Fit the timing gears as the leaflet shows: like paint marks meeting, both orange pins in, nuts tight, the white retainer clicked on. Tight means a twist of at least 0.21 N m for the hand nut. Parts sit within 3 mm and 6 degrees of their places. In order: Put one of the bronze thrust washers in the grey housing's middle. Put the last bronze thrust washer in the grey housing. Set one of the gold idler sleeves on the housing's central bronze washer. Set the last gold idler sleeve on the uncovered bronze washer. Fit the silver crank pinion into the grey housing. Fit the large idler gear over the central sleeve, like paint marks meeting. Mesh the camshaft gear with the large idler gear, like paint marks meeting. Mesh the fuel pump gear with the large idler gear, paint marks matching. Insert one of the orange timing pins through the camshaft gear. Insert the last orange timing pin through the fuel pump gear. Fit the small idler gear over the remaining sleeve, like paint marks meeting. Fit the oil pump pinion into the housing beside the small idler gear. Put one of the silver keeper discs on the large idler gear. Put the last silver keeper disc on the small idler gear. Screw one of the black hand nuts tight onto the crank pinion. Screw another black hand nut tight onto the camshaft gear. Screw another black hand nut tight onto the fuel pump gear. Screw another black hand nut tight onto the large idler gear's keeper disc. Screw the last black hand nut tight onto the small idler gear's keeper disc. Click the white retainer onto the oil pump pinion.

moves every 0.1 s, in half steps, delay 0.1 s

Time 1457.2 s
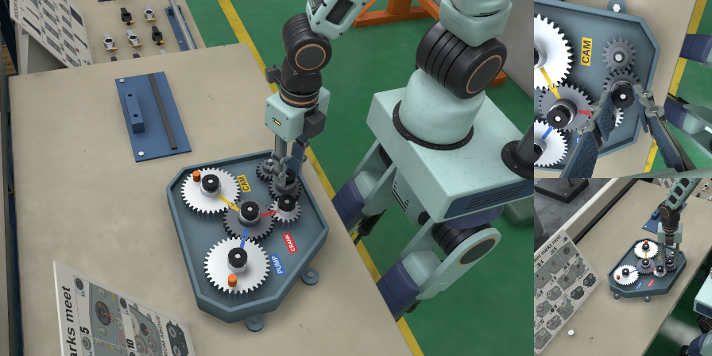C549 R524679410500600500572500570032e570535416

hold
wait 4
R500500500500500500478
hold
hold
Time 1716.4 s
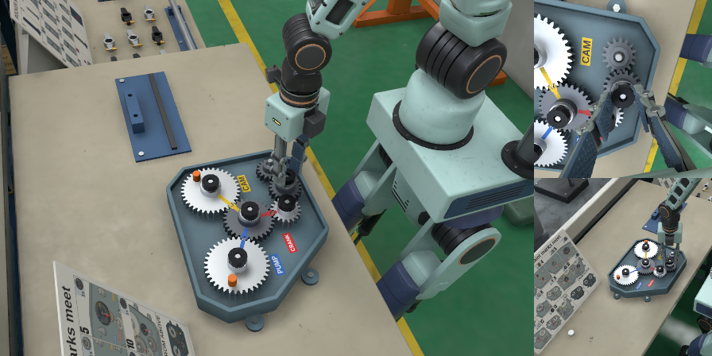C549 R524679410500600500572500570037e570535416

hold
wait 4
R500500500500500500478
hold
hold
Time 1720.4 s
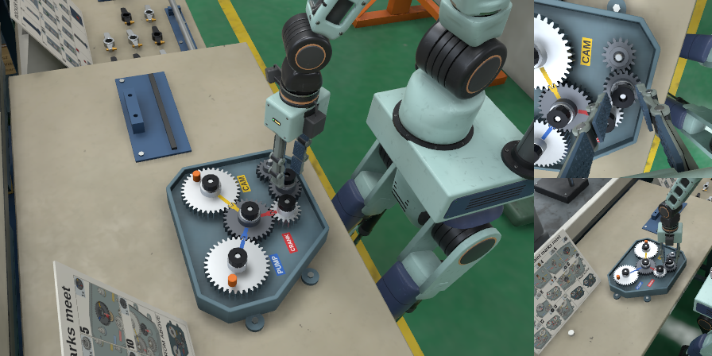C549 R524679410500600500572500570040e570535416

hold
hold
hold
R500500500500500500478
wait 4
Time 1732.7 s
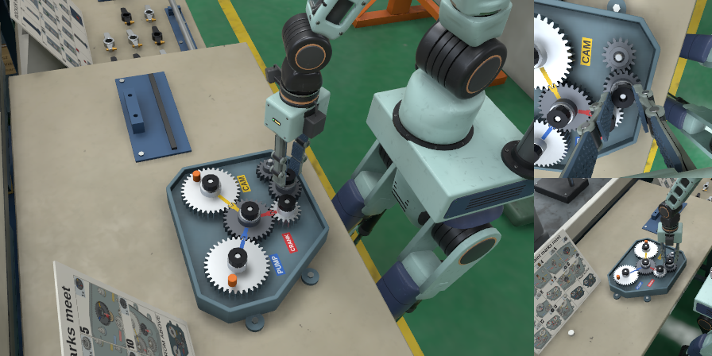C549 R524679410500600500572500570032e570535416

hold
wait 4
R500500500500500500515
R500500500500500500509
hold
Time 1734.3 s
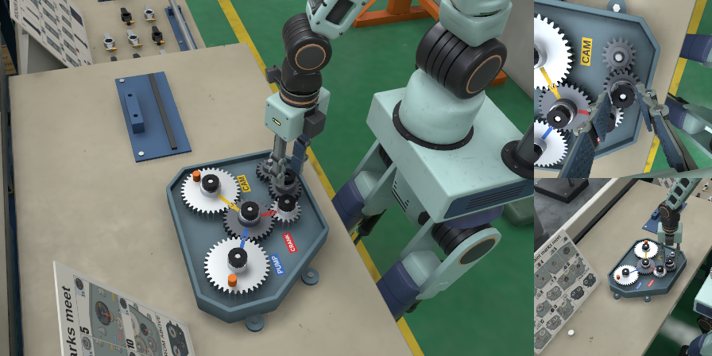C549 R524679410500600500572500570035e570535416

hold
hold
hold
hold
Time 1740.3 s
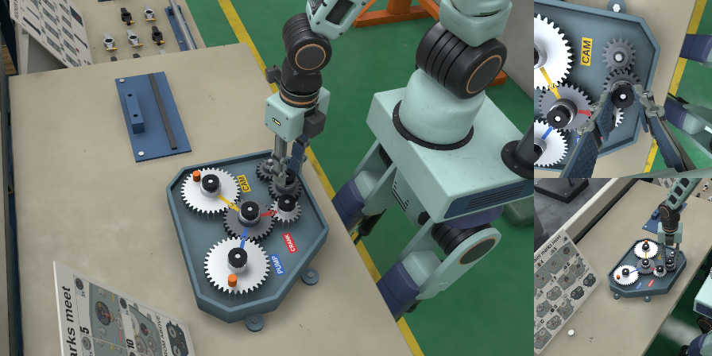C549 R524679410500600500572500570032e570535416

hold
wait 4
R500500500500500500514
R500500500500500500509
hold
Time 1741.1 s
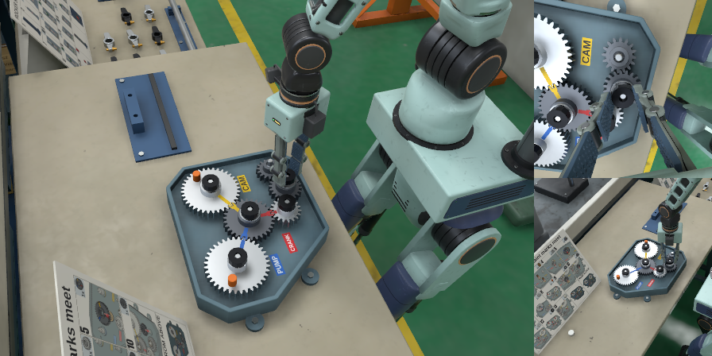C549 R524679410500600500572500570035e570535416

hold
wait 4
R500500500500500500478
hold
hold
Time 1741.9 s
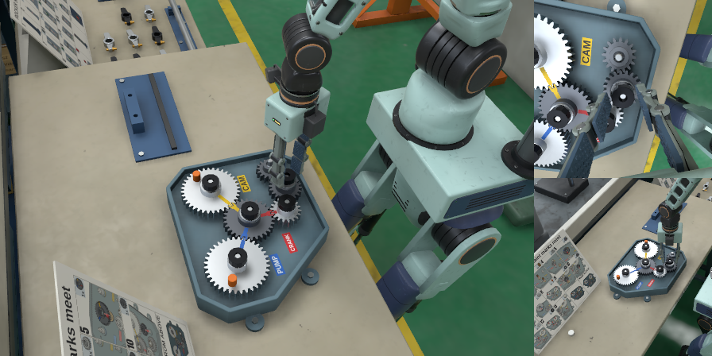C549 R524679410500600500572500570038e570535416

hold
hold
hold
hold
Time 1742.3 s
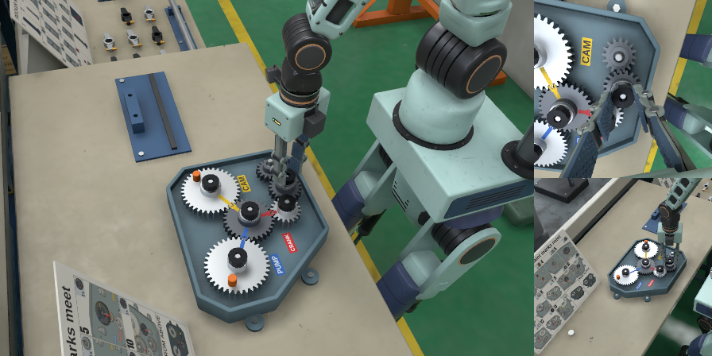C549 R524679410500600500572500570031e570535416

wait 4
R500500500500500500515
R500500500500500500509
hold
hold
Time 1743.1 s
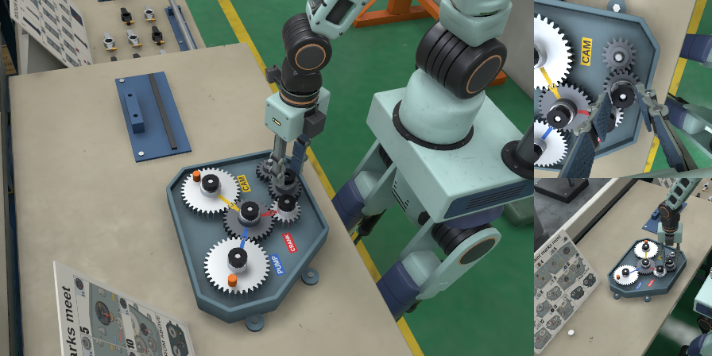C549 R524679410500600500572500570041e570535416

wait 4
R500500500500500500478
hold
hold
hold
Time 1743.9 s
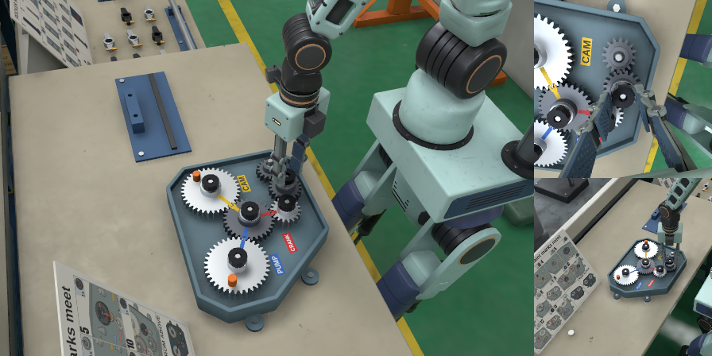C549 R524679410500600500572500570032e570535416

hold
hold
hold
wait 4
R500500500500500500515
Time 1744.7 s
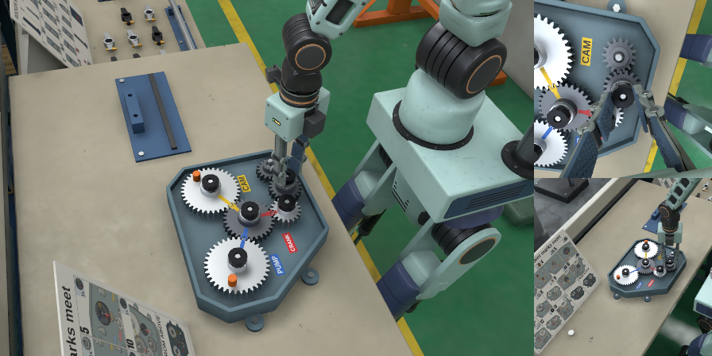C549 R524679410500600500572500570031e570535416

R500500500500500500509
hold
hold
hold
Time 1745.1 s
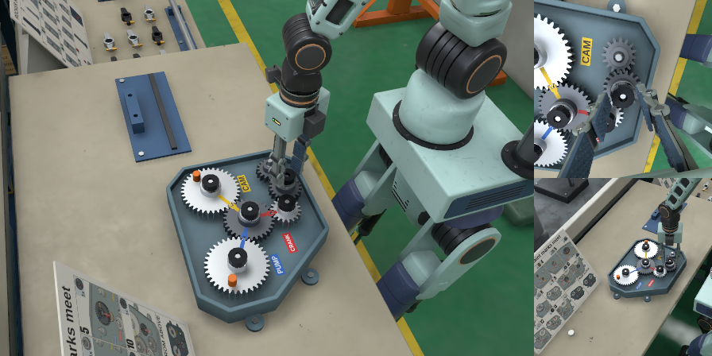C549 R524679410500600500572500570041e570535416

hold
hold
hold
R500500500500500500478
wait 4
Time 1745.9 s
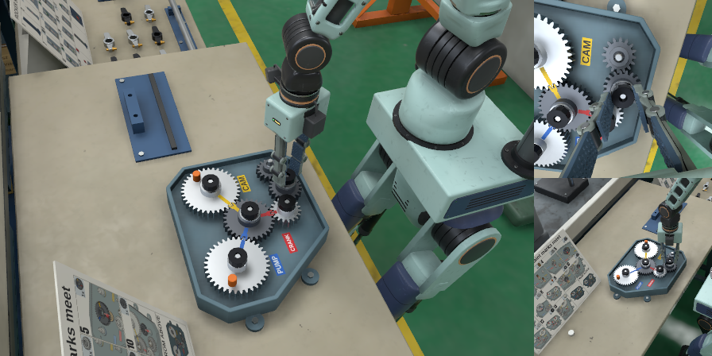C549 R524679410500600500572500570032e570535416

hold
hold
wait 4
R500500500500500500515
R500500500500500500509
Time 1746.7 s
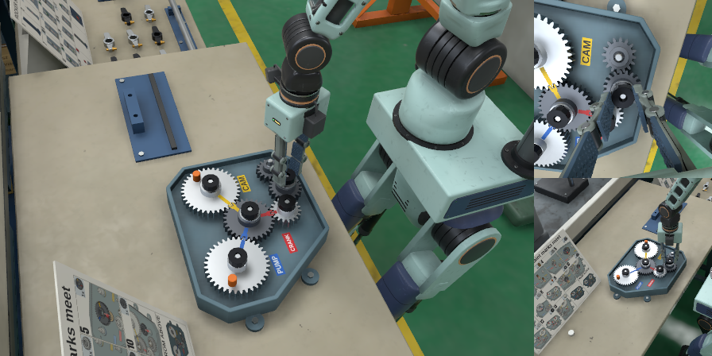C549 R524679410500600500572500570031e570535416

hold
hold
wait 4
R500500500500500500478
hold
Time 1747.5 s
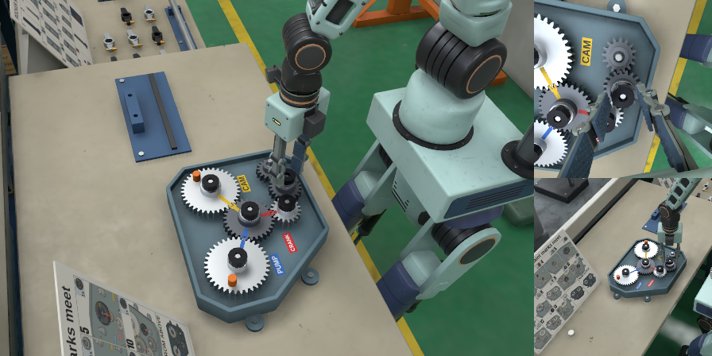C549 R524679410500600500572500570040e570535416

hold
hold
hold
hold
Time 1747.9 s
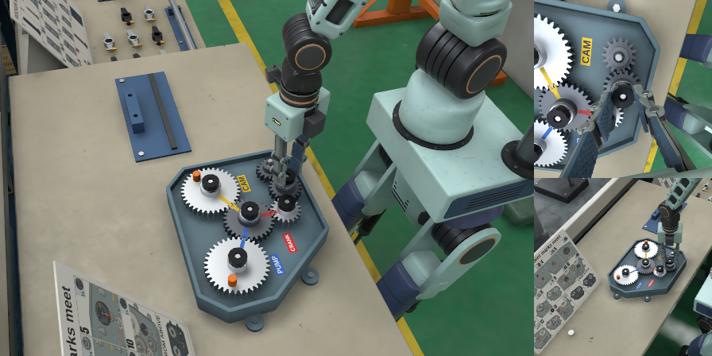C549 R524679410500600500572500570032e570535416

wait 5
R500500500500500500514
R500500500500500500509
hold
hold
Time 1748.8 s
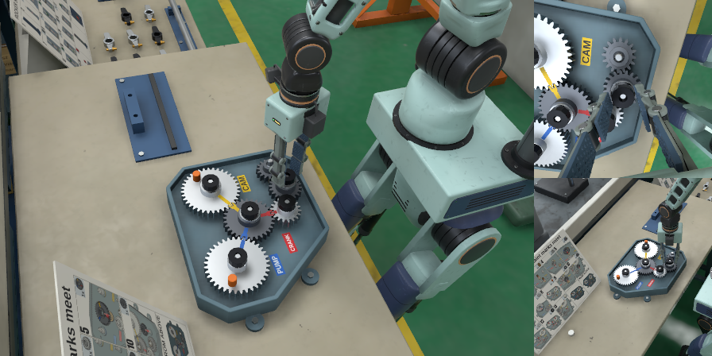C549 R524679410500600500572500570041e570535416

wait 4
R500500500500500500478
hold
hold
hold
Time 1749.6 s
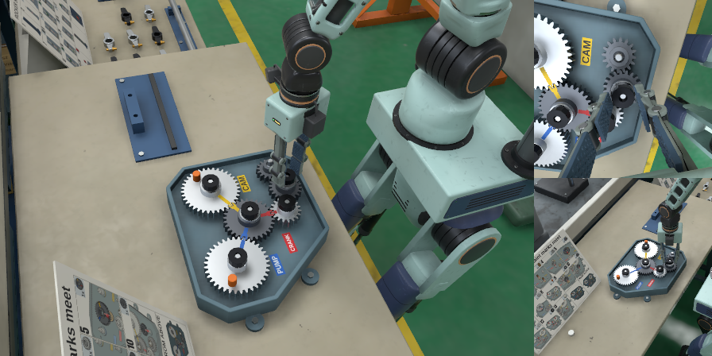C549 R524679410500600500572500570033e570535416

hold
hold
hold
hold
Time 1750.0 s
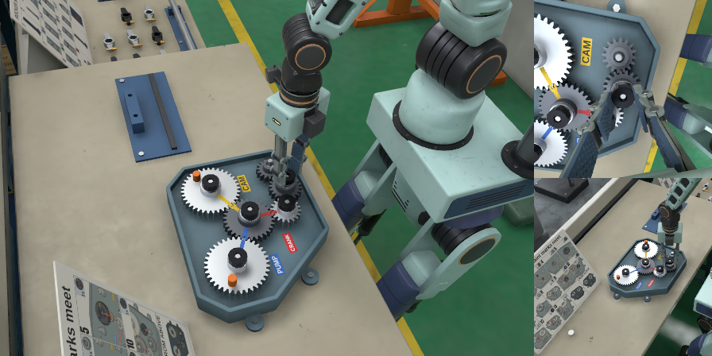C549 R524679410500600500572500570031e570535416

hold
hold
hold
R500500500500500500515
R500500500500500500509
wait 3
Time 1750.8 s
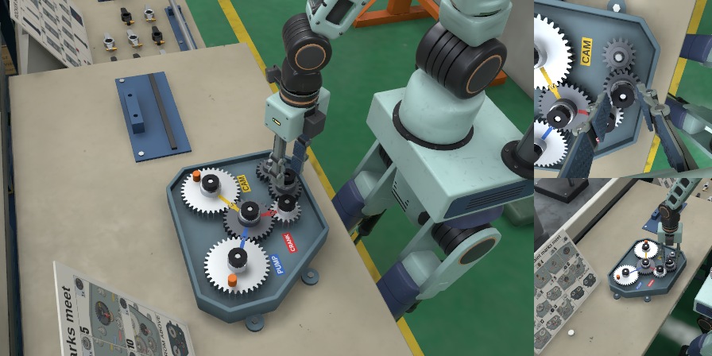C549 R524679410500600500572500570040e570535416

hold
hold
hold
R500500500500500500478
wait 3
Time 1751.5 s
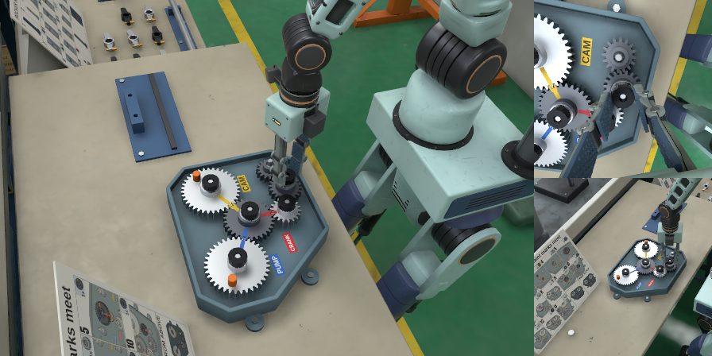C549 R524679410500600500572500570032e570535416

hold
hold
hold
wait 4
R500500500500500500514
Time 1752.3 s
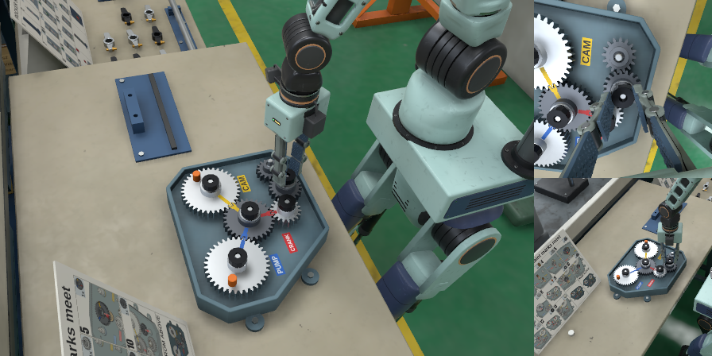C549 R524679410500600500572500570031e570535416

R500500500500500500509
hold
hold
hold
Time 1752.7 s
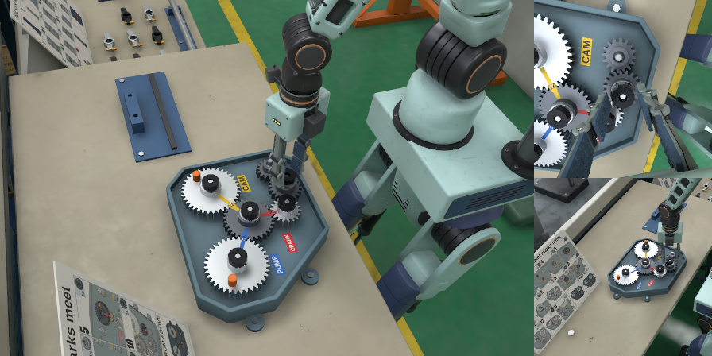C549 R524679410500600500572500570041e570535416

hold
hold
hold
R500500500500500500478
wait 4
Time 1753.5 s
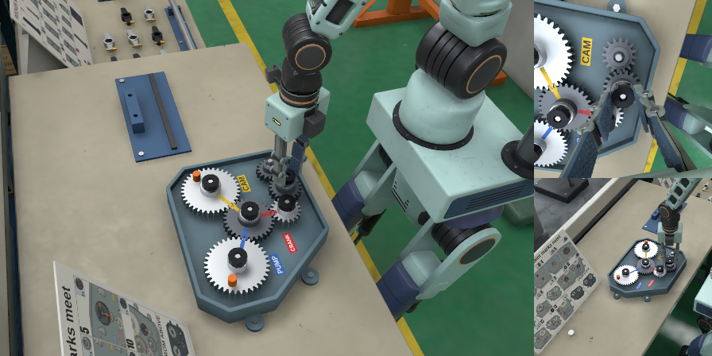C549 R524679410500600500572500570032e570535416

hold
hold
hold
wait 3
R500500500500500500515
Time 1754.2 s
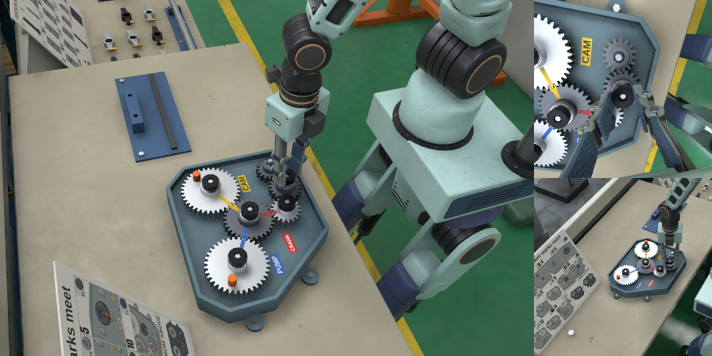C549 R524679410500600500572500570031e570535416

R500500500500500500509
hold
hold
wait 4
R500500500500500500478
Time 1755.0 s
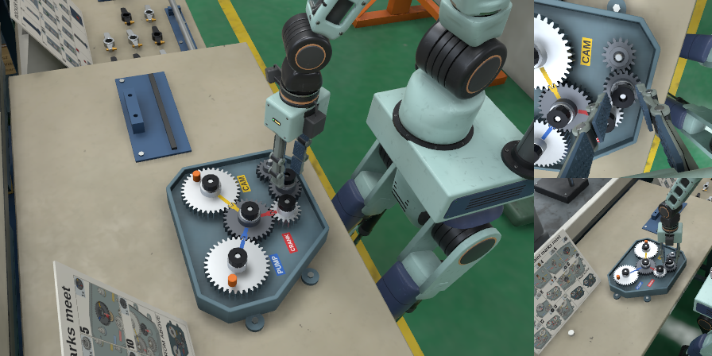C549 R524679410500600500572500570040e570535416

hold
hold
hold
hold
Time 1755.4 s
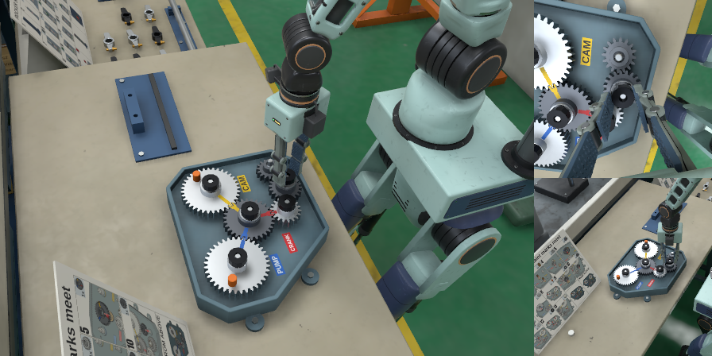C549 R524679410500600500572500570032e570535416

hold
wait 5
R500500500500500500514
R500500500500500500509
hold
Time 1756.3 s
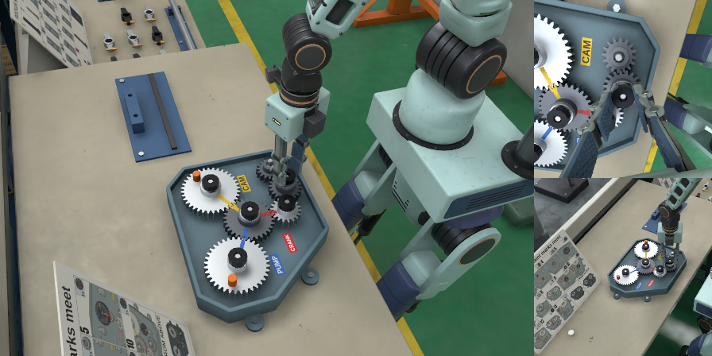C549 R524679410500600500572500570032e570535416

hold
hold
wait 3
R500500500500500500478
hold
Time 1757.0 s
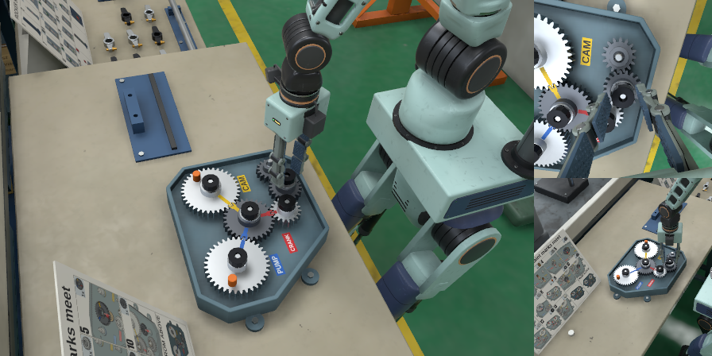C549 R524679410500600500572500570041e570535416

hold
hold
hold
hold
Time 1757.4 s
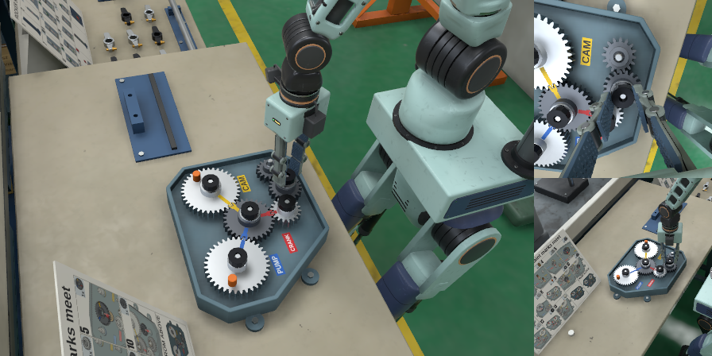C549 R524679410500600500572500570032e570535416

hold
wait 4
R500500500500500500515
R500500500500500500509
hold
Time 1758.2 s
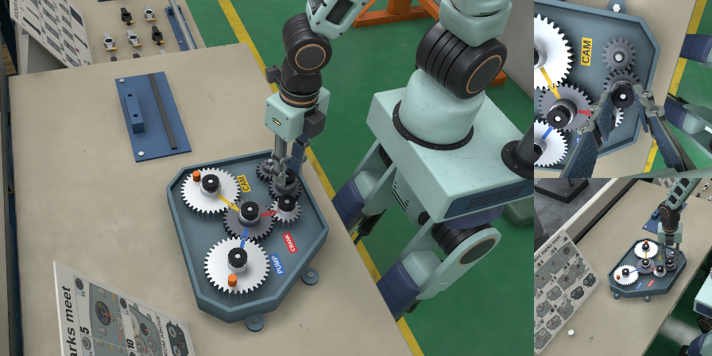C549 R524679410500600500572500570035e570535416

hold
hold
hold
hold
hold
R500500500500500500478
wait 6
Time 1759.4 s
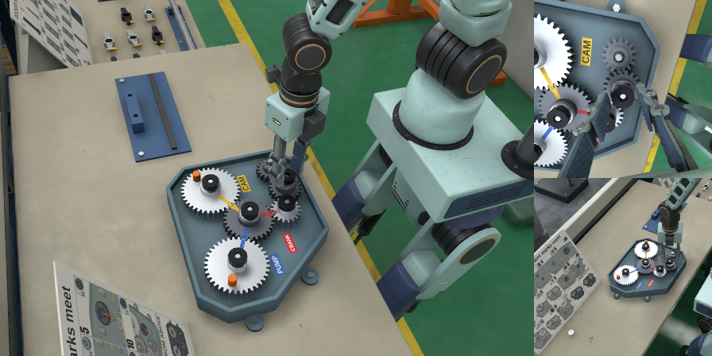C549 R524679410500600500572500570037e570535416

hold
hold
hold
hold
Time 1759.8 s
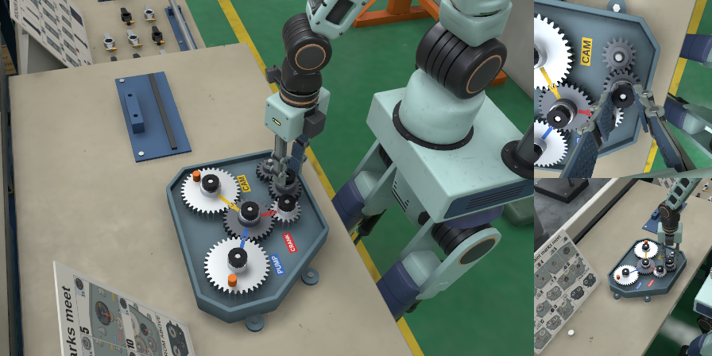C549 R524679410500600500572500570031e570535416

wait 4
R500500500500500500514
R500500500500500500509
hold
hold
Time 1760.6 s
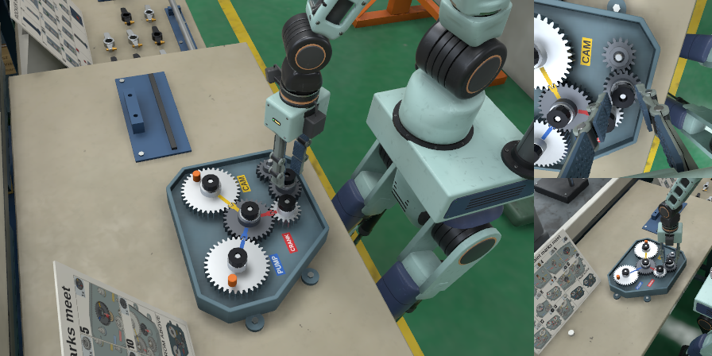C549 R524679410500600500572500570041e570535416

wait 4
R500500500500500500478
hold
hold
hold
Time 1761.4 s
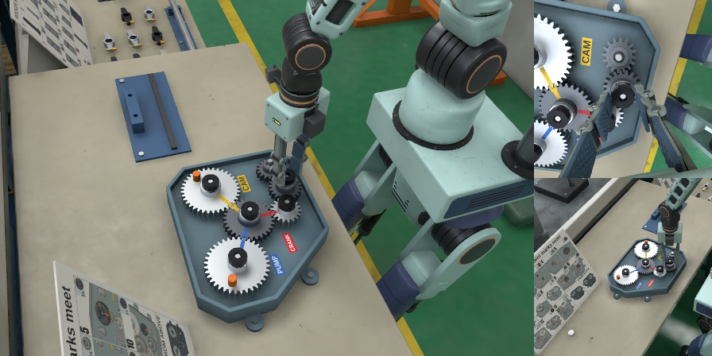C549 R524679410500600500572500570032e570535417

hold
hold
hold
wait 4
R500500500500500500515
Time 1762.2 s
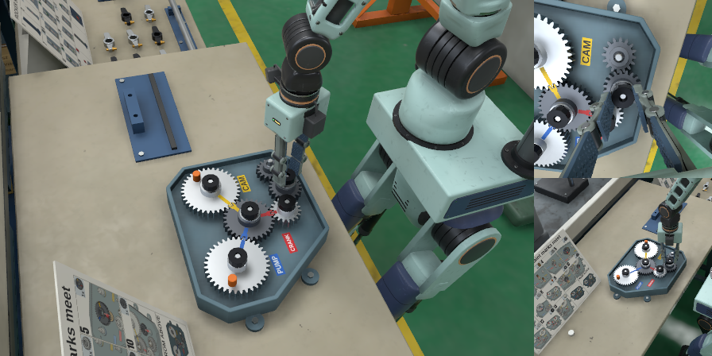C549 R524679410500600500572500570031e570535416

R500500500500500500509
hold
hold
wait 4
R500500500500500500478
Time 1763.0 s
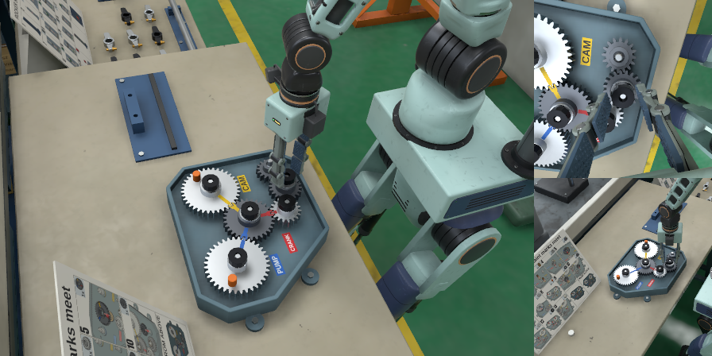C549 R524679410500600500572500570041e570535416

hold
hold
hold
hold
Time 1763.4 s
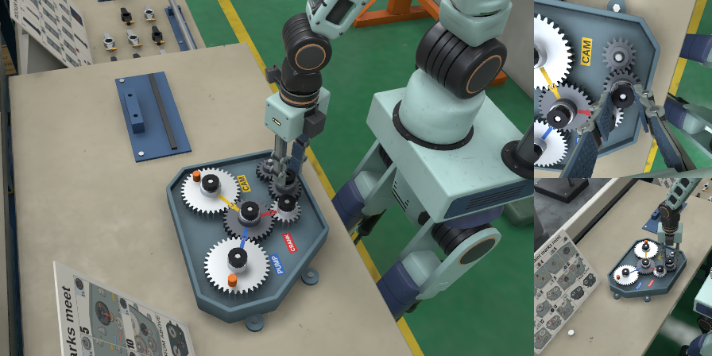C549 R524679410500600500572500570032e570535416

hold
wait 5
R500500500500500500514
R500500500500500500509
hold
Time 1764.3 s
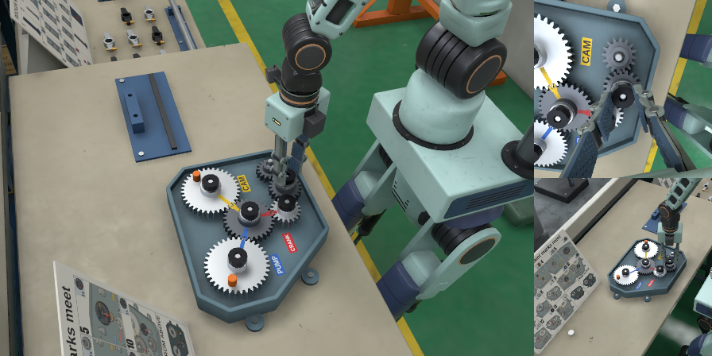C549 R524679410500600500572500570032e570535416

hold
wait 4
R500500500500500500478
hold
hold
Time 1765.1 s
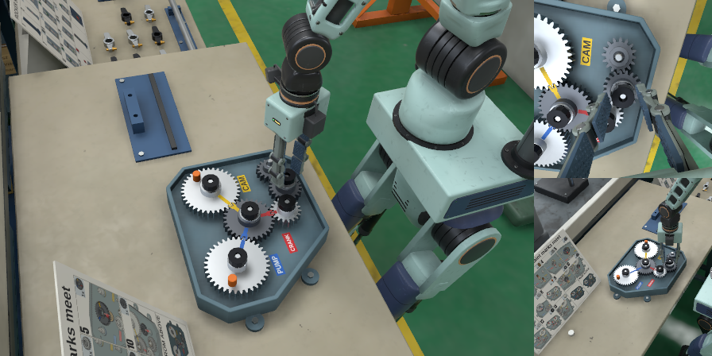C549 R524679410500600500572500570040e570535416

hold
hold
hold
hold
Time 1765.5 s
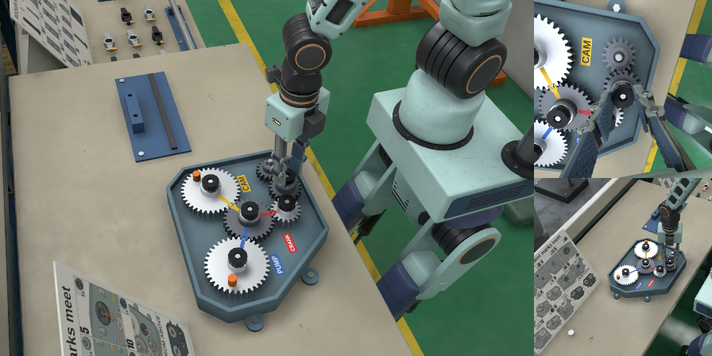C549 R524679410500600500572500570031e570535416

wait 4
R500500500500500500514
R500500500500500500509
hold
hold
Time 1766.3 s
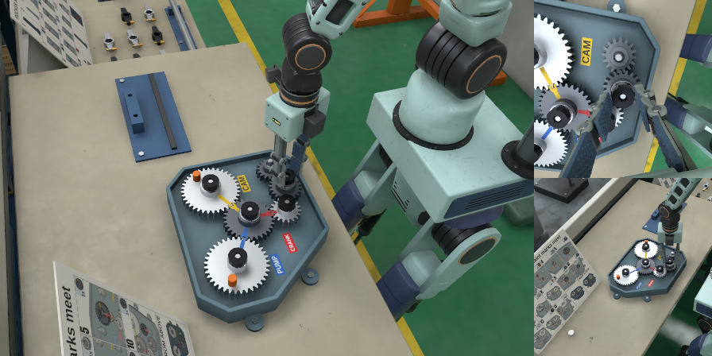C549 R524679410500600500572500570040e570535416

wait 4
R500500500500500500478
hold
hold
hold
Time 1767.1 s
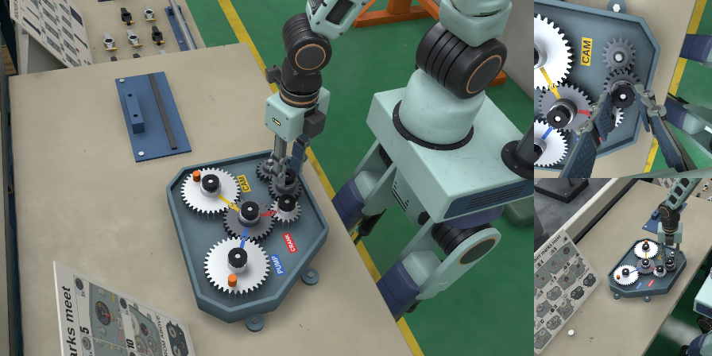C549 R524679410500600500572500570032e570535416

hold
hold
hold
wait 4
R500500500500500500515
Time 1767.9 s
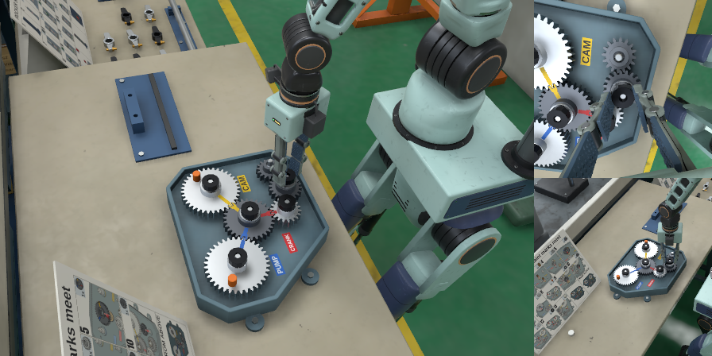C549 R524679410500600500572500570031e570535416

R500500500500500500509
hold
hold
hold
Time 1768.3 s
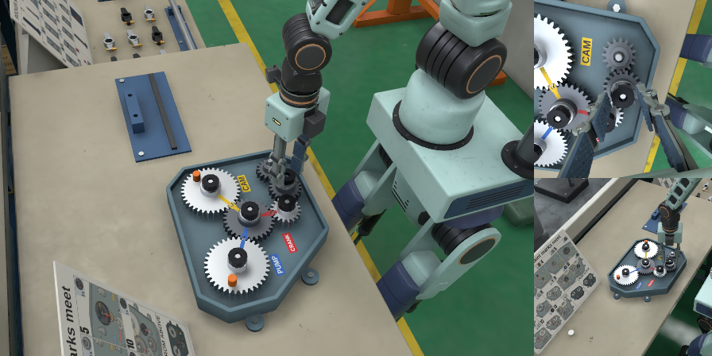C549 R524679410500600500572500570041e570535416

hold
hold
hold
R500500500500500500478
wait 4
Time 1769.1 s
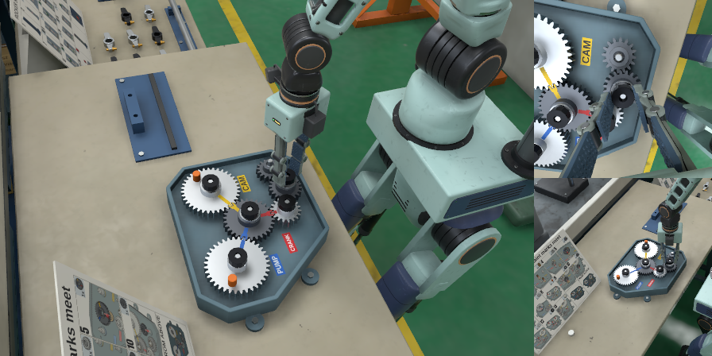C549 R524679410500600500572500570032e570535416

hold
hold
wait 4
R500500500500500500515
R500500500500500500509
